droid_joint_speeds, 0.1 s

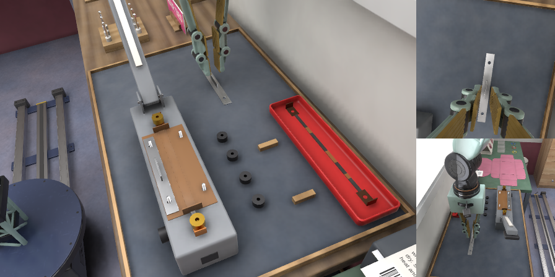R joints 16 46 110 -1 24 -106, 732 -203 849, -1 0 -100, 100 1 -1, 18. Torso joints 150. Camera 562 -781 1245, 16 67 -72, 94 -33 -11

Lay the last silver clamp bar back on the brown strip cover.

[-0.01, 0.01, 0.00, 0.00, -0.01, 0.00, 0.90, 0.000]
